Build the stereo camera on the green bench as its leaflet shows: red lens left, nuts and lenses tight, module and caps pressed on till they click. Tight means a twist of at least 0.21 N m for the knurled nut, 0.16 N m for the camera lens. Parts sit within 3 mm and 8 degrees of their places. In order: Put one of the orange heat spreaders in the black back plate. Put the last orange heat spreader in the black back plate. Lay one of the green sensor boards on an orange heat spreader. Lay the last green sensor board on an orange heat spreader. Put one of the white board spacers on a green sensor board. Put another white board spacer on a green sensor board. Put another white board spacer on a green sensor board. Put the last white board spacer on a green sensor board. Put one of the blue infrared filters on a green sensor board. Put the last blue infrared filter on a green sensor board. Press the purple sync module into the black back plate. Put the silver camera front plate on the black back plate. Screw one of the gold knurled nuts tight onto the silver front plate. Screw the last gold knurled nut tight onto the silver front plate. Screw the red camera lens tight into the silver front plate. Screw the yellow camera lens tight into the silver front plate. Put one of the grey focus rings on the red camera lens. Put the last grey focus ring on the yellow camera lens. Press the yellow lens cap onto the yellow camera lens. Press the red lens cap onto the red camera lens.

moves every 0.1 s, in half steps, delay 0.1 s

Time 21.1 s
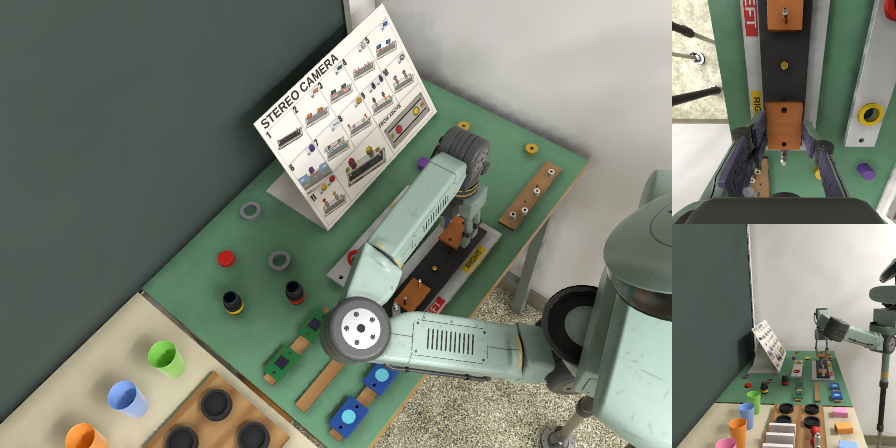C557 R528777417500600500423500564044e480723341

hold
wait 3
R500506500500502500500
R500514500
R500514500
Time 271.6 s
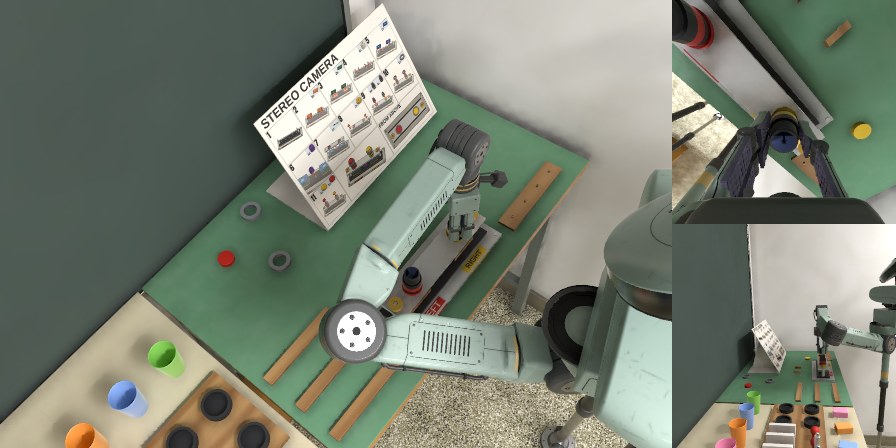C557 R528773417500600500507500600036e478728343

R497500500501610502500e500498497
R497500500501612502500e498506501
R497500500501612502500e499504498
R497500500500608500500e500498497
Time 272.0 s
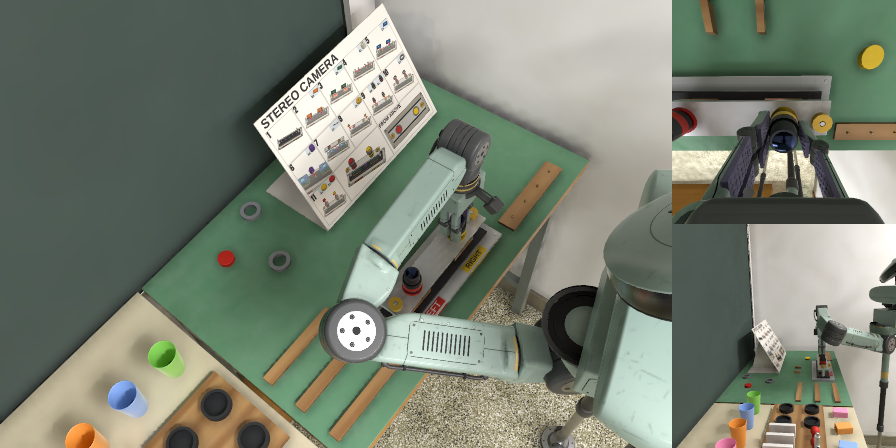C557 R528773417500600500573500568036e478729343

R497500500500606500500e500498497
R497500500500586500500
R497500500500560500500
R498500501500530500500
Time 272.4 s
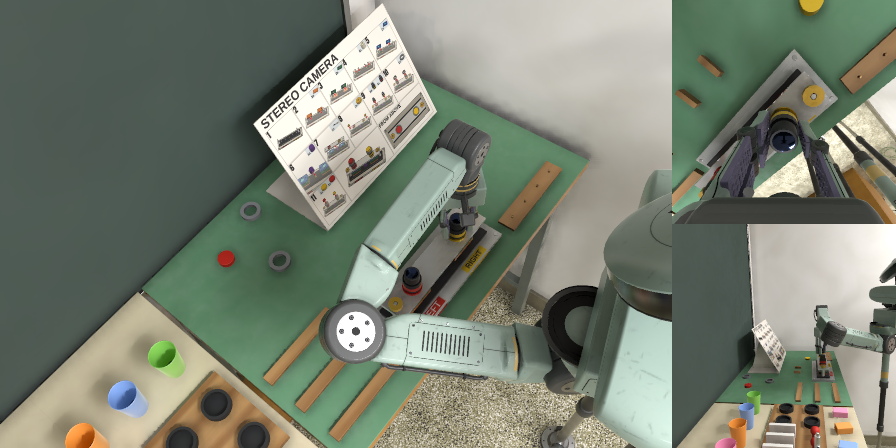C557 R528773416500600500600500500036e478730343

hold
hold
R498500501500500500515
R498500501500500500509
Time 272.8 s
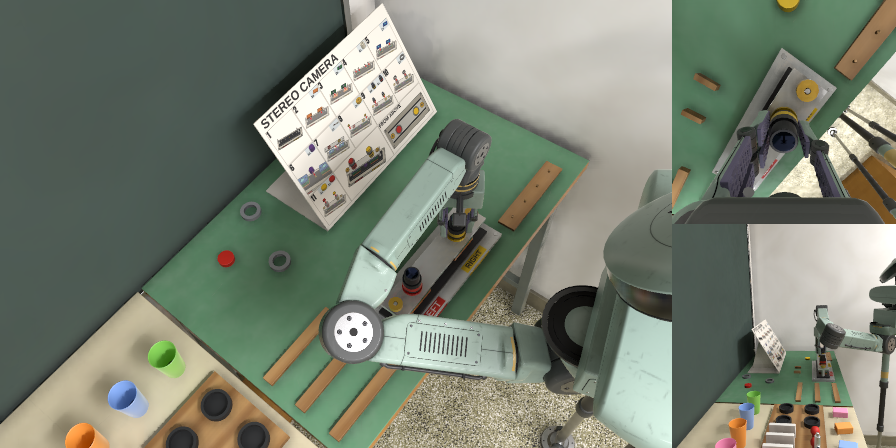C557 R528773416500600500599500487036e478732344

hold
hold
R500500500500492500500
R500500500500454500500
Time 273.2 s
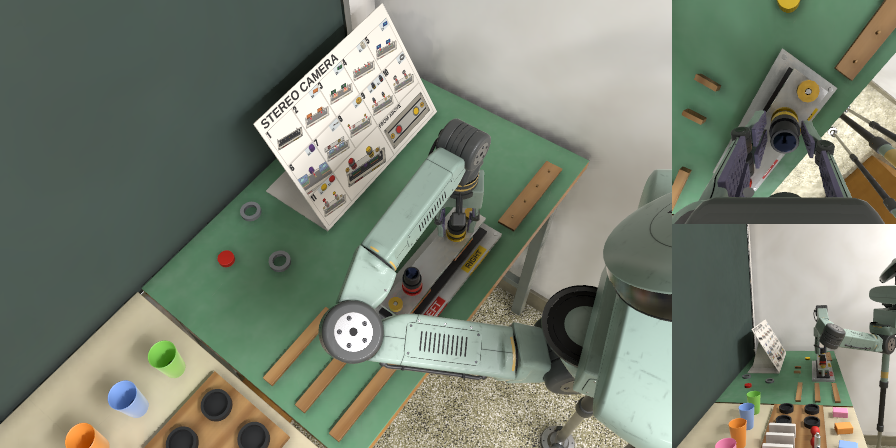C557 R528773417500600500599500487045e478732344

R500500500500412500500
R500500500500392500500e516444476
R500500500502388499500
R500500500502392499500e511472488
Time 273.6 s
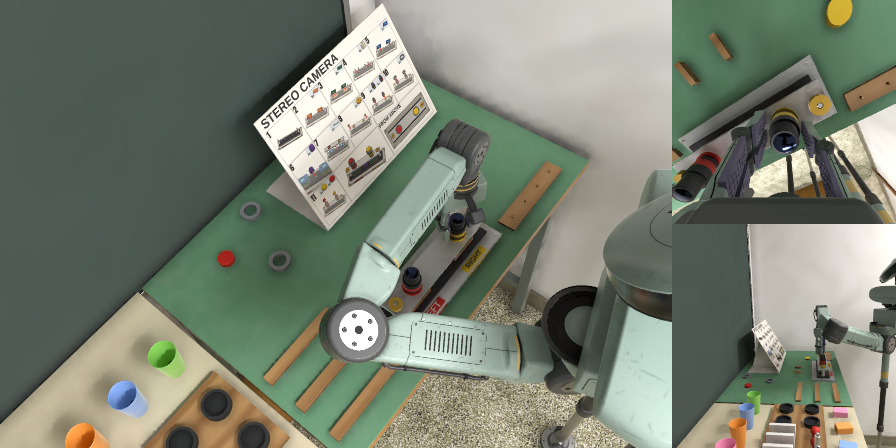C557 R528773417500600499591500542045e480724341

R500498500500392500500e506482495
R500500500500390500500e502496499
R500500500500392500500e497510503
R500500500500388500500e500500500
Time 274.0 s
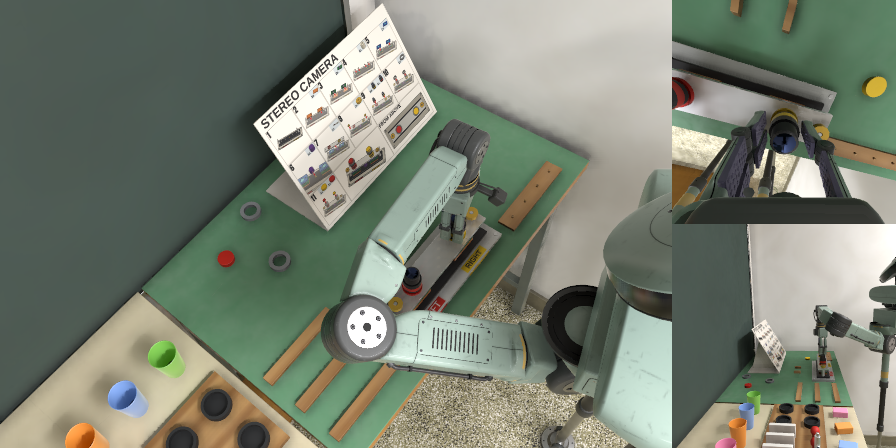C557 R528773417500600500520500598045e481720340

R500500500500390500500e500500500
R500500500500388500500e498504501
R501500502500388500500e498502501
R501500502500390500500e498502501
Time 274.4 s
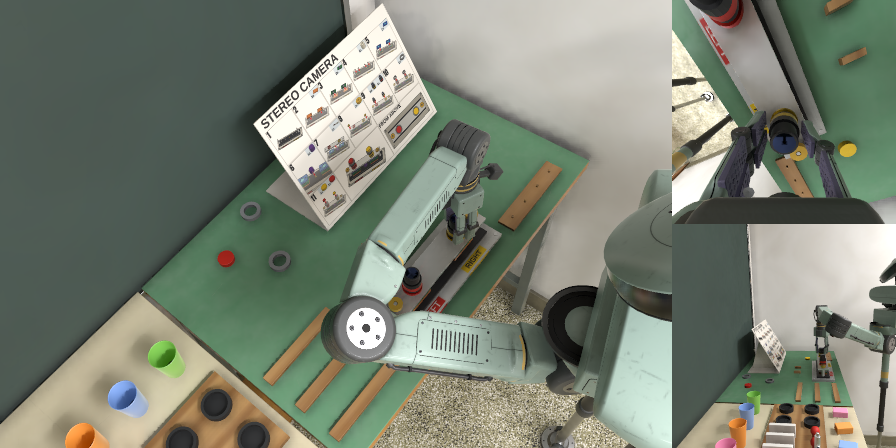C557 R528773417500600500449500586045e481719340

R500500500500392500500e503494497
R500500500500390500500e500498497
R500500500500388500500e497508503
R500500500500390500500e500500500
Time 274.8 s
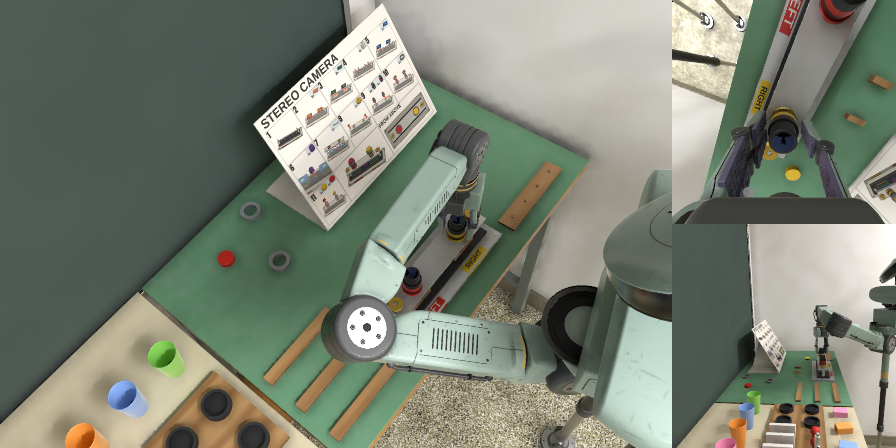C557 R528773417500600500402500519045e481719339

R500500500500390500500e500500500
R499500498500390500500e503494497
R499500498500388500500e502498499
R500500500500390500500e497508503
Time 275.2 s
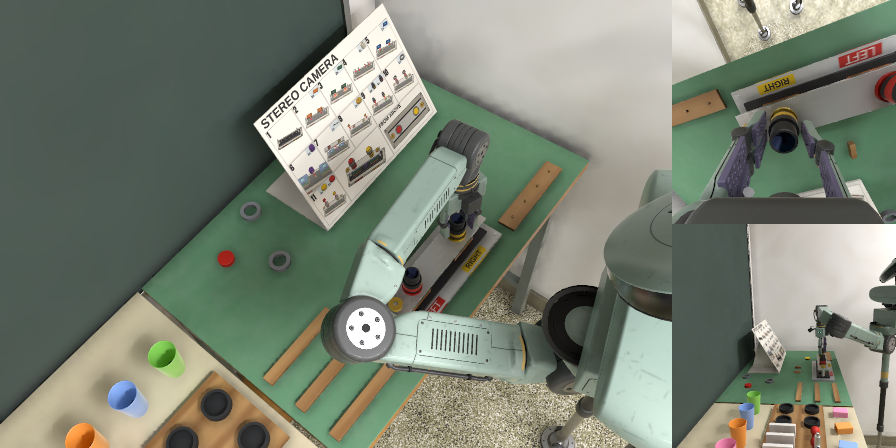C557 R528773417500600500420500440045e481719339

R500500500500392500500e500500500
R500500500500388500500e500500500
R500500500500394500500e503492497
R500500500500414500500e498504501
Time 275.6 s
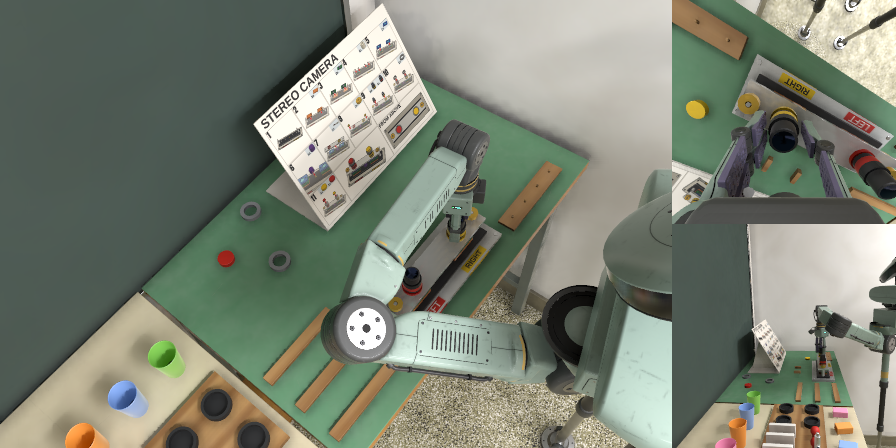C557 R528773417500600500502500400045e482718339

R500500500500444500481e497508503
R500500500500470500500
hold
hold
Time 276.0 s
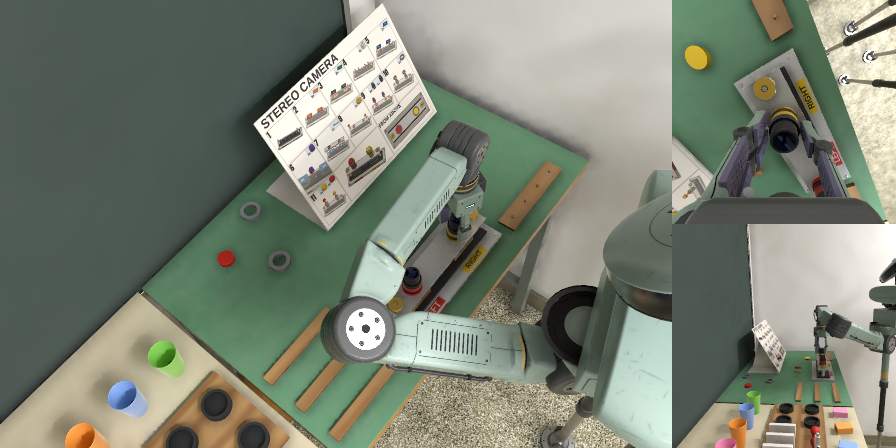C557 R528773417500600500538500407039e481719339

hold
R500500500500500500500
hold
hold
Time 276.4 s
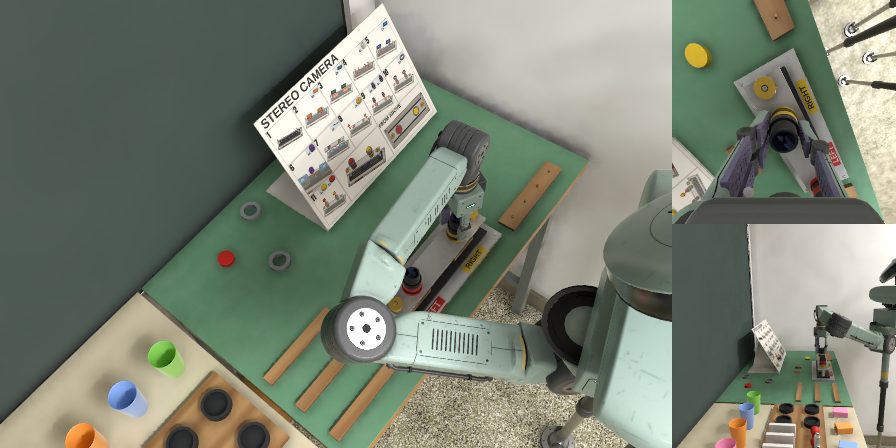C557 R528773417500600500538500408036e481719339

R500500500500508500500
R500500500500550500500
R500500500500594500500e483548517
R500500500500612500500
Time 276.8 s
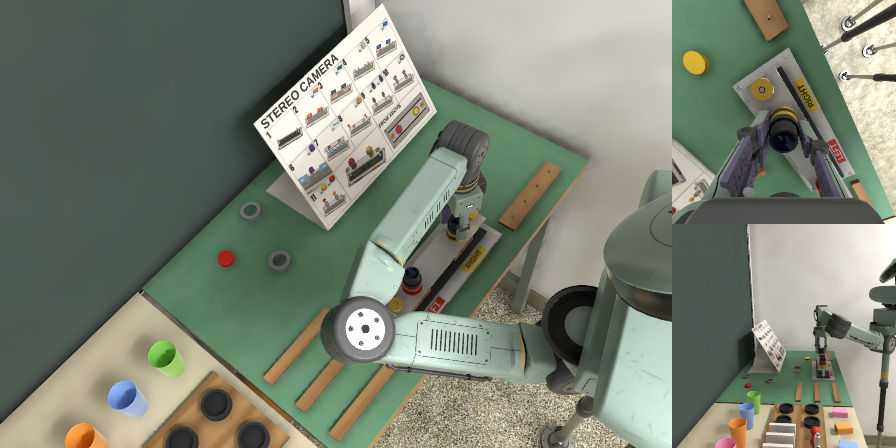C557 R528773417500600500523500403036e481721340

R500500500500616500500e492532515
R500500500500618500500e495518507
R500500500500614500500e499502498
R500500500500616500500e503490497
